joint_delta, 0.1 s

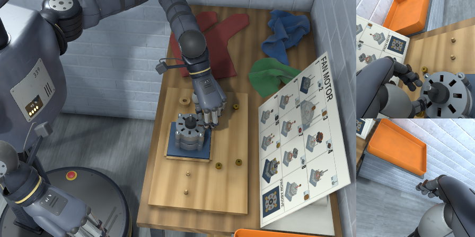R joints 99 76 -65 136 -96 93 -121, 405 -272 277, 0 0 -100, 100 0 0, 96, tips 15 -12 123, 21 106 124, 4 106 125, -13 107 122, -28 104 102. L joints 80 65 -82 118 77 -55 15, 500 201 117, 0 0 -100, -76 65 -1, 19, tips 18 -34 123, 23 -67 125, 7 -67 125, -10 -41 66, -22 -39 60. Torso joints 630. Camera 721 -522 1049, -24 58 -78, 92 38 0

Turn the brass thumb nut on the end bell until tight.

R501498500500500502502500 L496519502502512504481509t500508502i500500500m500500500r500500500l500500500
